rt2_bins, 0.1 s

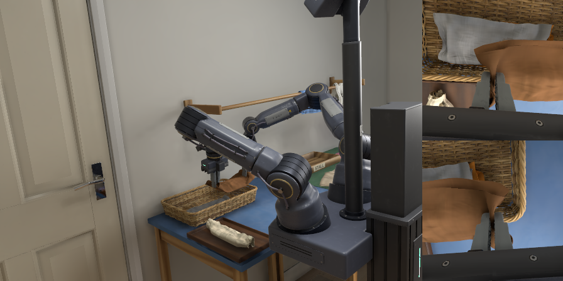R 545 -95 146, 18 7 -98, 1 -100 -7, 5. L 546 84 146, 17 -7 -98, -1 -100 7, 7. Base. Camera -588 1009 631, 76 -62 -20, -64 -76 -9

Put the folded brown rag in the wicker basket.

0 138 132 125 128 125 128 248 138 132 126 128 126 128 244 128 128 128
